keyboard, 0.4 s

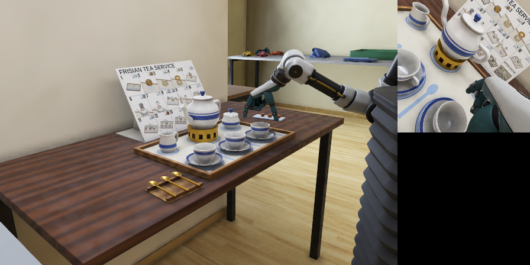R 216 303 1160, 0 100 0, -89 0 46, 72, tips 15 -12 123, 16 105 124, 6 45 80, -10 40 66, -22 39 59. Base. Camera 396, -1 30 96, 100 2 0

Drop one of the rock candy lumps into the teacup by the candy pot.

> r2 w2 e1 x13 thumb 0 13 1 index -1 -14 2
